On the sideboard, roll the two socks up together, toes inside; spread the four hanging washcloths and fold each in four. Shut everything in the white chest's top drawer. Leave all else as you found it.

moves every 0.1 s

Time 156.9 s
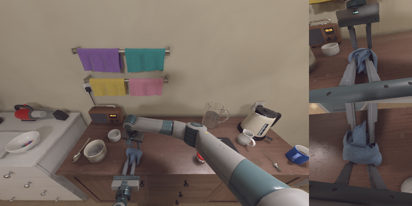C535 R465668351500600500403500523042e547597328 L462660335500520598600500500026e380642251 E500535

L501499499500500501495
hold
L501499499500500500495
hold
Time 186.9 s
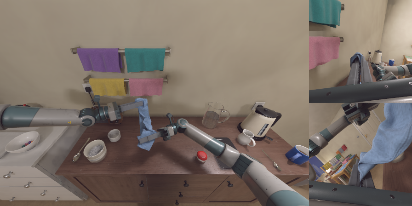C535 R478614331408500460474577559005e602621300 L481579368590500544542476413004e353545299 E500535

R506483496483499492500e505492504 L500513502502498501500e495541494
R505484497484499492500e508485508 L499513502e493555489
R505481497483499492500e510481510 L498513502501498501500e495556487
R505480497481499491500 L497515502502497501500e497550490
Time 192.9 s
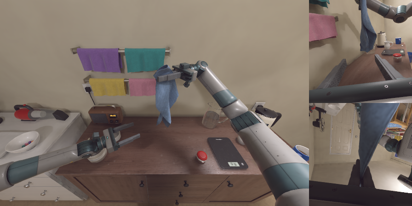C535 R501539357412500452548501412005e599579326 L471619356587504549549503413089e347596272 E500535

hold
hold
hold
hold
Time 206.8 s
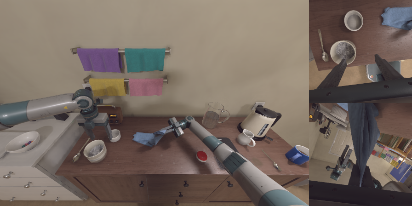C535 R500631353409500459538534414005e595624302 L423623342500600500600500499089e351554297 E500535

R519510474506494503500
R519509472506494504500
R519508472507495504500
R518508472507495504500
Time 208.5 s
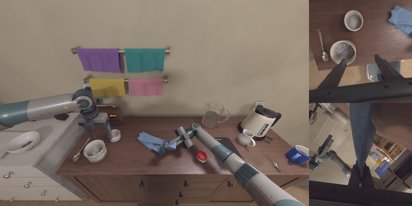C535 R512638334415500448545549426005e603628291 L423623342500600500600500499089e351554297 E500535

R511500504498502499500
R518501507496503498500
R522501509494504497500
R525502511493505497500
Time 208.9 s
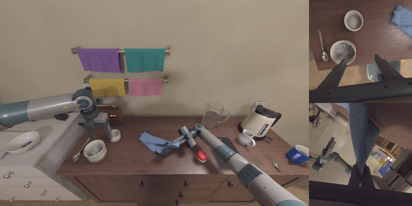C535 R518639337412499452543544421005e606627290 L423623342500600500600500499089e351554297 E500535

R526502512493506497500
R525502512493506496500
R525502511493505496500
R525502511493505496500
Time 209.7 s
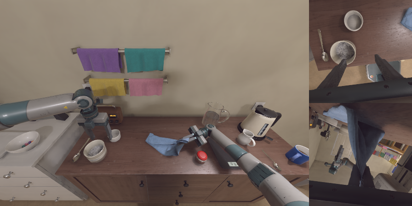C535 R535640345407499463535527410005e614622289 L423623342500600500600500499089e351554297 E500535

hold
hold
R500499499
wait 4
R499499499
hold
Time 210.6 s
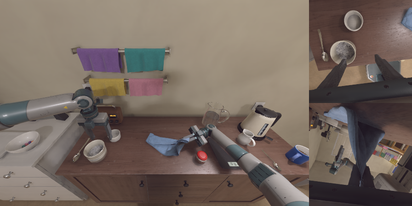C535 R535641345407499463535527410005e615622288 L423623342500600500600500499089e351554297 E500535

hold
hold
R506497498499501500540
R513494496499502499540
R521491494499503499540
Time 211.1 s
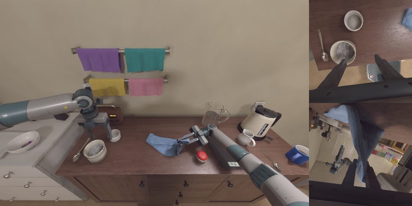C535 R537640345407500464534526410038e616622287 L423623342500600500600500499089e351554297 E500535

R524487493500503499523
R523481497500503500500
R520475501500502500500
R517471504500502500500
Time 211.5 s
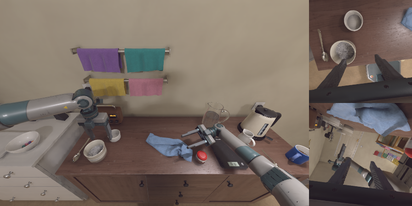C535 R544634344405500468531525408061e623619283 L423623342500600500600500499089e351554297 E500535

R516471505500502500500
R512476503
R509482502
R505489501
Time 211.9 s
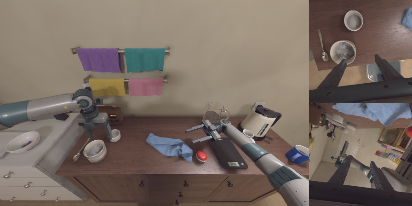C535 R549625346405501470530525408061e627615282 L423623342500600500600500499089e351554297 E500535

hold
hold
hold
R499500498499502496495
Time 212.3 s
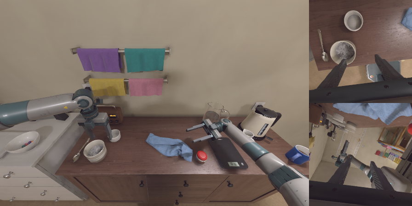C535 R550624346405500470529525408061e627614283 L423623342500600500600500499089e351554297 E500535

R499501498499503492500
R499503498498504486500
R499504498497505482500
R499504498497505480500
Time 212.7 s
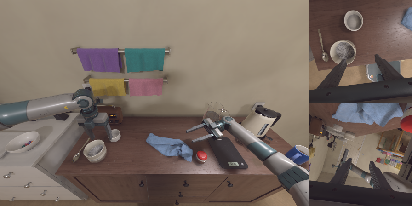C535 R549626346405517474528517406056e632610280 L423623342500600500600500499089e351554297 E500535

R499504497497505479500
R500504497497505479500
R500505497497506479500
R501504498497506479500
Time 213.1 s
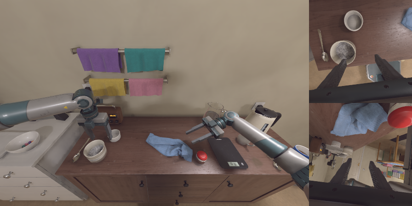C535 R549628345411540479525505403056e638602279 L423623342500600500600500499089e351554297 E500535

R501504497497506480500
R501503498497506480500
R501504497497505479500
R501504497496505479500e502479513
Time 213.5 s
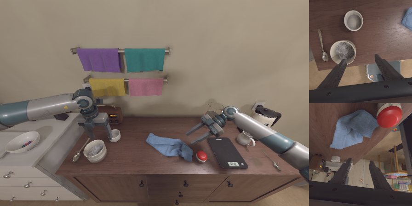C535 R550629344423561483518495402056e642594281 L423623342500600500600500499089e351554297 E500535

R502504497496505479500
R502504497497505479500
R503505497497505479500
R504506497498506479500
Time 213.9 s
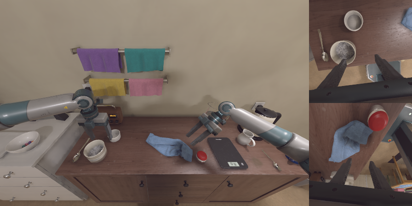C535 R550632344440578484509487401056e642588286 L423623342500600500600500499089e351554297 E500535

R505509497500507480500
R506512497502508480500
R507515498503509481500
R508516499503510481500
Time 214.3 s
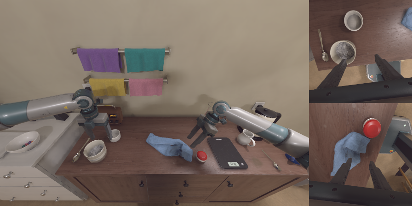C535 R553636343460591490496487401056e640585290 L423623342500600500600500499089e351554297 E500535

R509517499503510481500
R509517498503510481500
R508516498503509481500
R509516498503509480500
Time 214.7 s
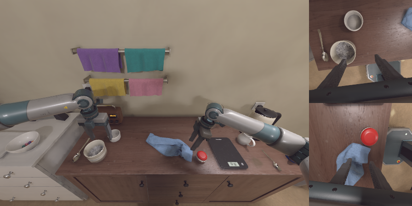C535 R556643343482598497481493402056e637585294 L423623342500600500600500499089e351554297 E500535

R508516498503509481500
R507522498503508485500
R505529498502505490500
R503537498e492515501
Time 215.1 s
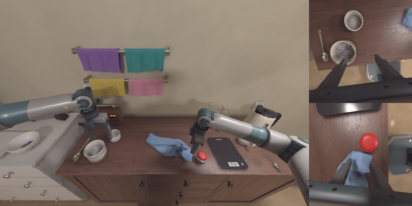C535 R558652342499600500472500404056e632588298 L423623342500600500600500499089e351554297 E500535

R502540499500501497500e494515499
R501535499
R500526499
R500514499
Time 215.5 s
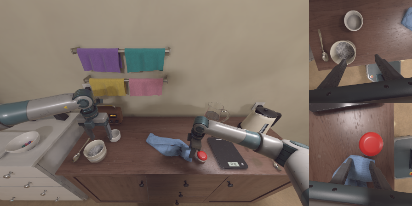C535 R558664342501600500471500404056e630593297 L423623342500600500600500499089e351554297 E500535

hold
hold
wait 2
R500500499
hold
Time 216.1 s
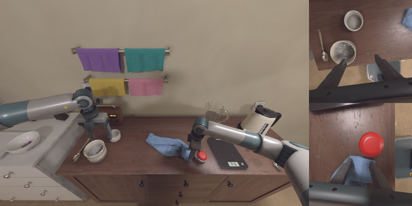C535 R558665342501600500471500404056e630594297 L423623342500600500600500499089e351554297 E500535

R500501499
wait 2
R500500499
hold
R500501499
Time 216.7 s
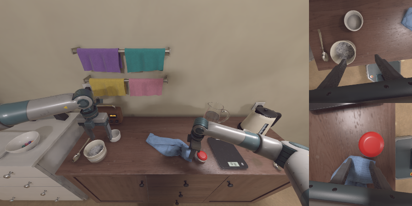C535 R558665342501600500471500404056e630594297 L423623342500600500600500499089e351554297 E500535

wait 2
R500500499
hold
R500500499
hold
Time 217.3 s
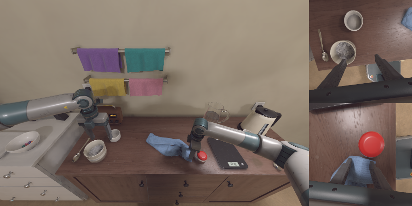C535 R558666342501600500471500404056e630594297 L423623342500600500600500499089e351554297 E500535

hold
R500499499500500501497
hold
hold
R501499499500500500497
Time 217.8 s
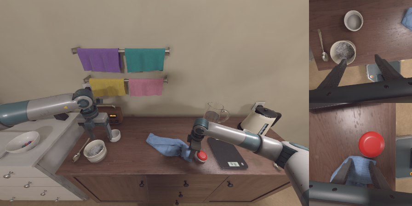C535 R558666342500600500471500404050e630594297 L423623342500600500600500499089e351554297 E500535

hold
R500500499500500500497
hold
R500499499500500500497
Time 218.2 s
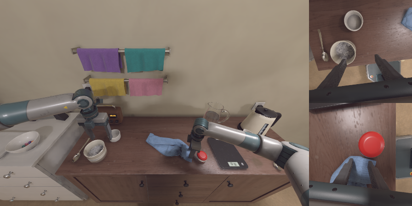C535 R558666342500600500471500404044e630594297 L423623342500600500600500499089e351554297 E500535

hold
R500499500501500500497
R500501500
R500501499500500500497
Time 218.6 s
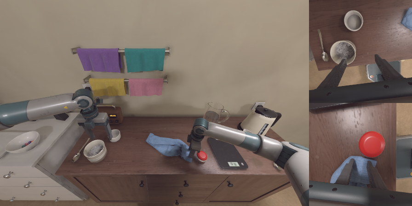C535 R558666342500600501471501404038e630594296 L423623342500600500600500499089e351554297 E500535

hold
R500500499500500500497
R500500499
R500501499500500500497
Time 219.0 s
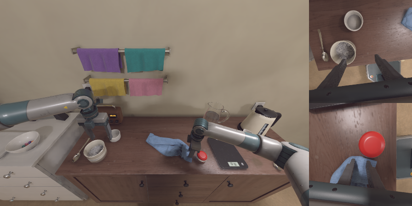C535 R558667342500600501471501404032e630595296 L423623342500600500600500499089e351554297 E500535

hold
R500500499500500500497
R500500499
R500501499500500500497
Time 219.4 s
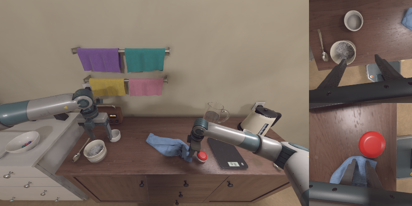C535 R558667342500600500471500404026e630595296 L423623342500600500600500499089e351554297 E500535

hold
R501500499500500500497
R501500499
R501500499500500500497
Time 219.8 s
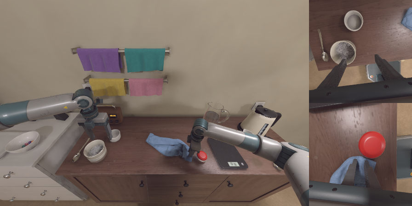C535 R558667342500600500471500404020e630595296 L423623342500600500600500499089e351554297 E500535

R500501499
R500500499500500500497
R500500499
R500500499501500500497
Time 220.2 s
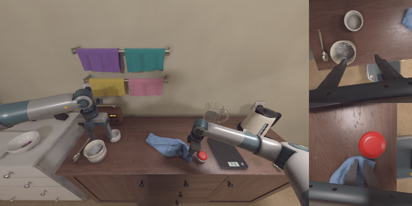C535 R558668342500600500471500404014e630595296 L423623342500600500600500499089e351554297 E500535

R500501499
R500501499500500500497
hold
R500500500500500500497
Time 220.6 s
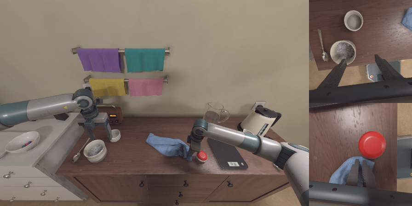C535 R558668342500600500471500404007e630595296 L423623342500600500600500499089e351554297 E500535

hold
R500501499500500500497
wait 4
R500501499500500500508
R500499499500500500505
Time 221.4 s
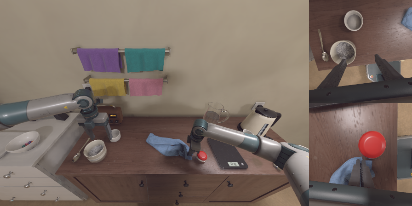C535 R558668342500600500471500404005e630595296 L423623342500600500600500499089e351554297 E500535

R499495501500499500500
R498488503500497500500
R496478506500495500500
R494468508500494500500
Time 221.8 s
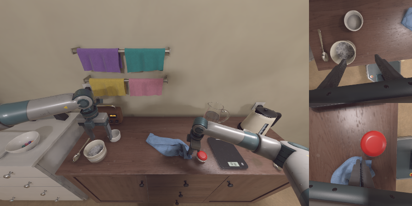C535 R558664343500600500474500403004e629594298 L423623342500600500600500499089e351554297 E500535

R493462511500493500500
R493460511500492500500
R492459512500492500500
R491459512500492500500
